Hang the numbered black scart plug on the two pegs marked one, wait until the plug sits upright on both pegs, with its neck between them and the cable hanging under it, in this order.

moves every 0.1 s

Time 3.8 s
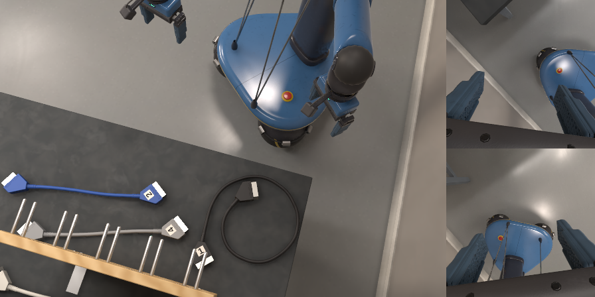C571 R464747414501600494419505559094e502702487 L562748355499600498457502590094e578711432

hold
B502501500
B506503500
B512506500
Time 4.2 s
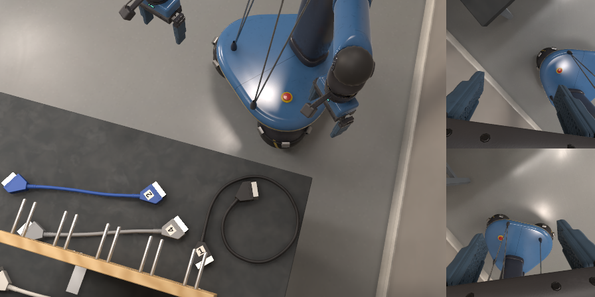C571 R463747413501600493419505558094e501702486 L562747354499600497457502590094e577711431

B519508500
B525511500
B529513500
B532515500
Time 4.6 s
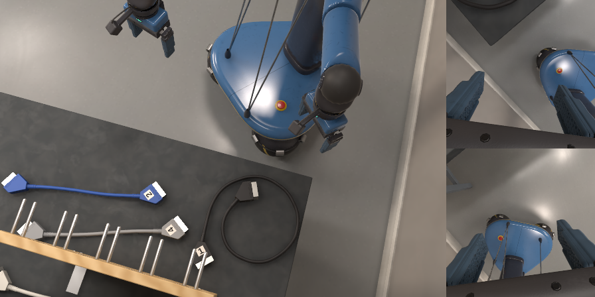C571 R457747404501600493419505558094e495702477 L555747345499600497457502590094e571711422

B534515500
B536516500
B536516501
B535516501
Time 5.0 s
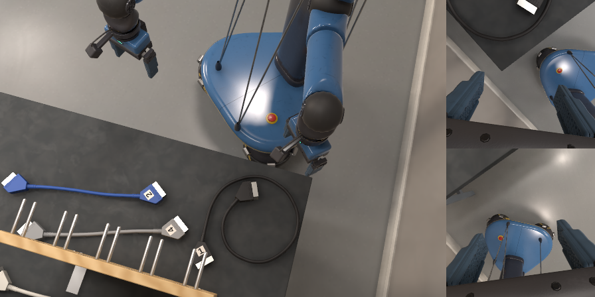C571 R446747388501600494419505558094e485702462 L545747329499600497457502590094e561711408

B533515500
B530514500
B526512500
B521510500
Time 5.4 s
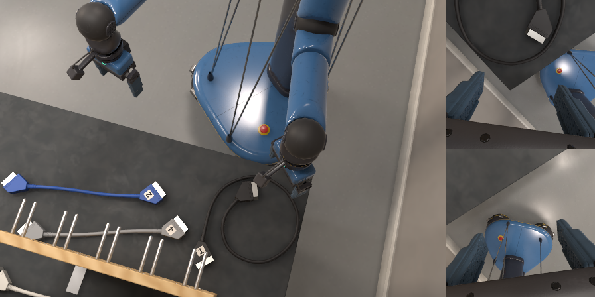C571 R438748376501600494419505558094e477702450 L537748317499600498457502590094e553711396

B516507500
B510504500
hold
hold
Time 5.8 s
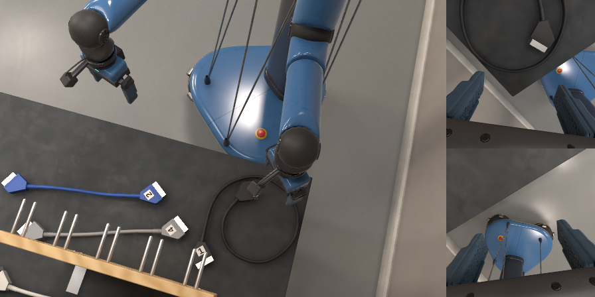C571 R436748373501600494419505558094e474702446 L534748314499600498457502590094e550711391

hold
R501499501
hold
hold
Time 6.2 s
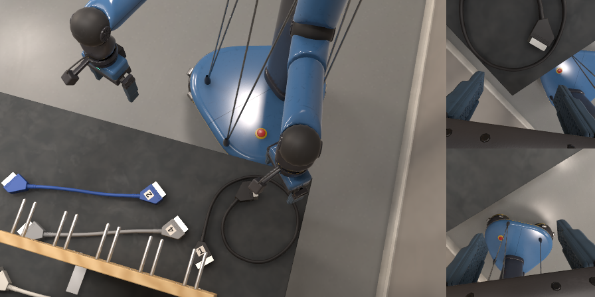C571 R436747373501600494419505558094e474702446 L535748315499600497457502590094e550711392

hold
hold
hold
L493500497500502499474
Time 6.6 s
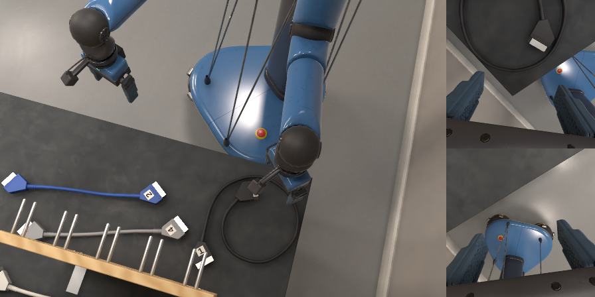C571 R436747373501600494419505558094e474702446 L534748315499600498457502590094e550711391

L483501491500505498500
L470502483499510497500
L461503478498515496500
L457503476498519494500
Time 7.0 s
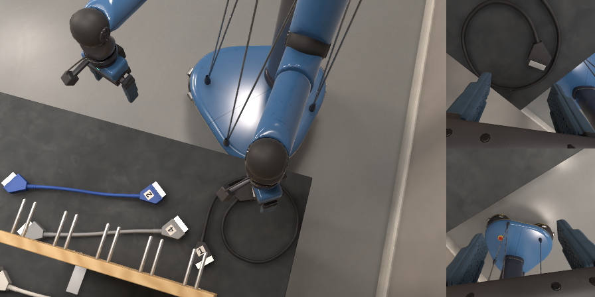C571 R436747373501600494419505558094e474702446 L523749308503600496470505595077e547711383

L457504475498523493500
L457506474498527492500
L458507473497530491500
L461508473497533491500
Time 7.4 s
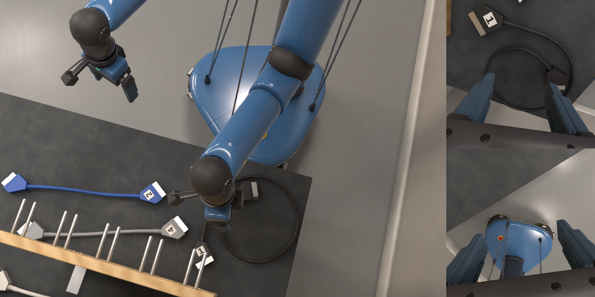C571 R436747373501600494419505558094e474702446 L501752295515598488517509598068e537708370

L464510474497536490500
L468512475496537489500
L474514477496537489500
L480517478496537489500
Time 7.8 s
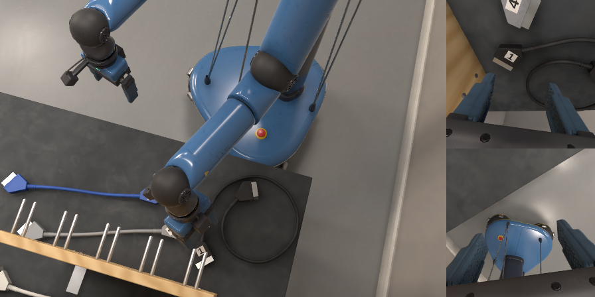C571 R436747373501600494419505558094e474702446 L488758285521594473568506573068e527704363

L485519479497534490500
L492518484498524493500
L498516490498514496500
L501509495499507499500
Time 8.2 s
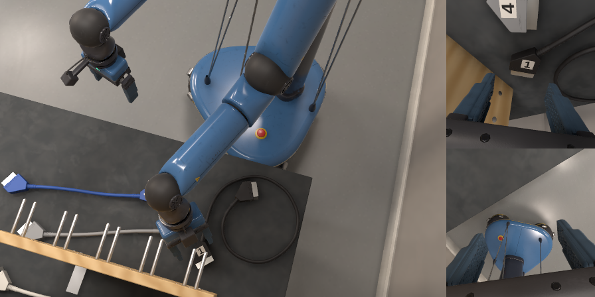C571 R436747373501600494419505558094e474702446 L485765278520591464588500548068e524703360

hold
hold
hold
L503505498
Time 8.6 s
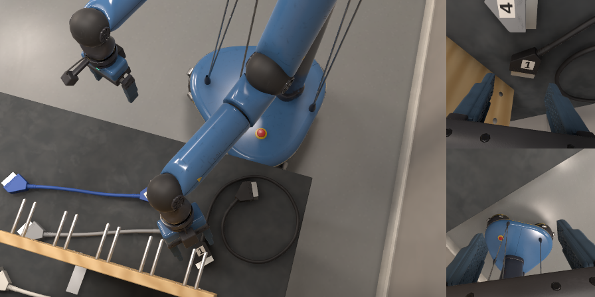C571 R436747373501600494419505558094e474702446 L485766278519591464588500547068e525703360

L504511495
L506518491500499500500
L508523489
L507523490
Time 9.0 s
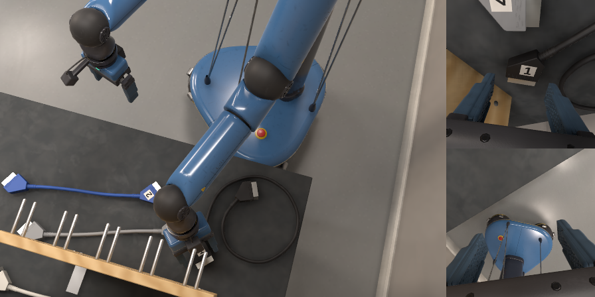C571 R436747373501600494419505558094e474702446 L487773275520591464588500548068e524702357

L505519492
L504515495
L503511496
L502508497
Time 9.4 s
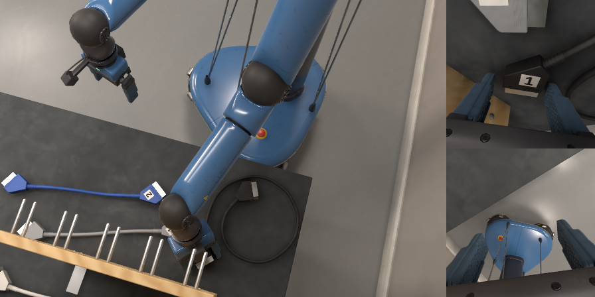C571 R436747373501600494419505558094e474702446 L489781272520591464588500548068e522699353

L501505498
L501502499
hold
hold
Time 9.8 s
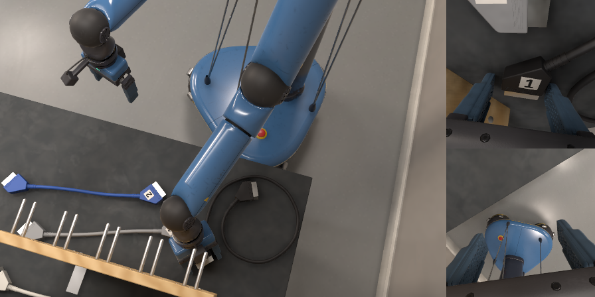C571 R436747373501600494419505558094e474702446 L490782271520591464588500548068e522699353

L500500500500500501465
hold
hold
hold
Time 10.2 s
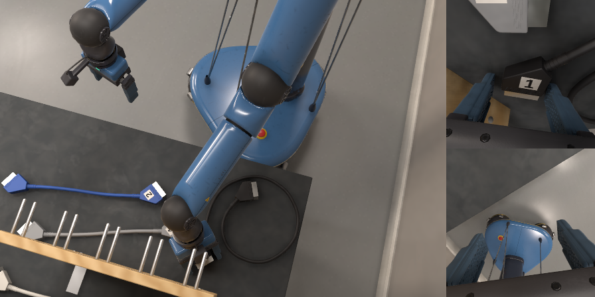C571 R436747373501600494419505558094e474702446 L489782271519591464588501548061e522699353

hold
hold
hold
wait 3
L500491501
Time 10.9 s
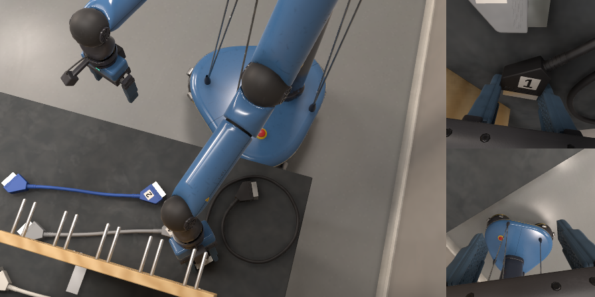C571 R436747373501600494419505558094e474702446 L489782271519591464588501548049e522699353

L501480501499500500500
L502466501494500501500
L505455503489501503500
L507450504484502505500
